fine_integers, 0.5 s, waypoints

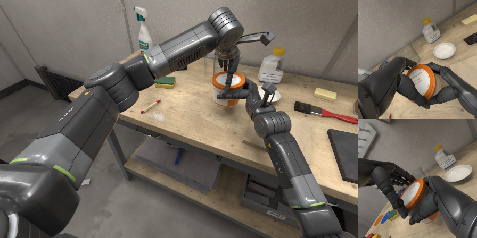R 659 120 1026, 28 94 -17, 96 -27 8, 96, tips 5 -9 122, 20 108 123, 2 105 125, -13 103 121, -28 101 104. L 664 119 1059, 4 -9 -99, -100 -9 -3, 96, tips 14 19 121, 21 -108 123, 3 -111 124, -13 -108 122, -27 -101 104. Camera 93 38 1384, 65 33 -69, 44 -90 -2
65927,12013,102579,-15359,-12400,-13673,9600,462,-949,12244,1973,10801,12253,197,10460,12544,-1285,10347,12142,-2783,10102,10405,66360,11877,105912,22885,-20874,1424,9600,1411,1875,12050,2055,-10844,12309,321,-11076,12360,-1335,-10750,12165,-2741,-10054,10429

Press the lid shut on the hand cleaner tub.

65884,12015,102784,-15327,-12440,-13680,8543,993,3252,12550,2068,8706,12751,361,9091,12661,-1234,9695,12273,-2770,10132,10448,66220,12020,106806,22854,-20906,1400,9600,1429,2740,11473,2058,-12169,11474,368,-12242,11560,-1289,-11918,11418,-2753,-11309,9540
